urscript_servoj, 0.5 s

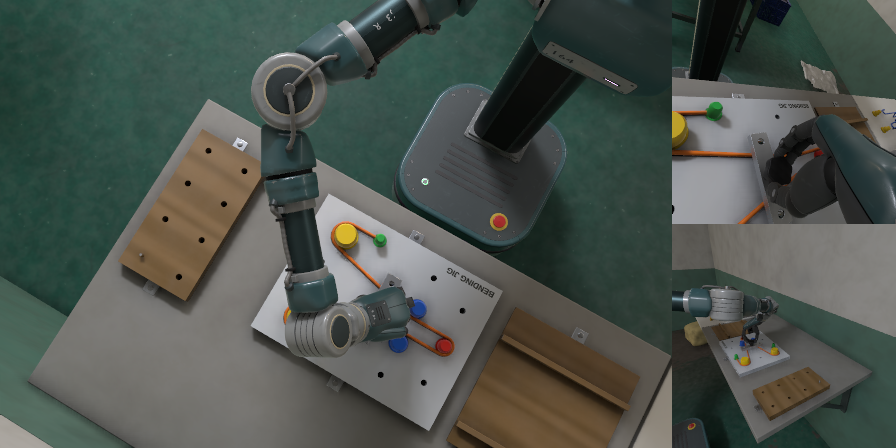R joints 84 29 -102 69 127 -81 -104, 531 -72 68, 0 -1 -100, -72 69 -1, 27, tips 14 26 124, 24 68 125, 6 68 125, -10 41 57, -22 41 51. Torso joints 691. Base. Camera 622 -97 1184, -16 -9 -98, -50 87 0
servoj([1.4668, 0.5059, -1.7862, 1.1999, 2.2161, -1.4098, -1.8171])
rq_move(183)
set_thumb([0.014, 0.026, 0.124])
set_index([0.024, 0.068, 0.125])
set_middle([0.006, 0.068, 0.125])
set_ring([-0.010, 0.041, 0.057])
set_little([-0.022, 0.041, 0.051])
set_torso([0.691])
set_base([0.000, 0.000, 0.0000])

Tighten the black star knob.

servoj([1.5703, 0.7776, -1.9545, 1.6478, 1.9969, -0.6523, -0.7765])
rq_move(222)
set_thumb([0.018, 0.053, 0.114])
set_index([0.022, 0.055, 0.121])
set_middle([0.005, 0.054, 0.120])
set_ring([-0.011, 0.043, 0.056])
set_little([-0.022, 0.042, 0.051])
set_torso([0.694])
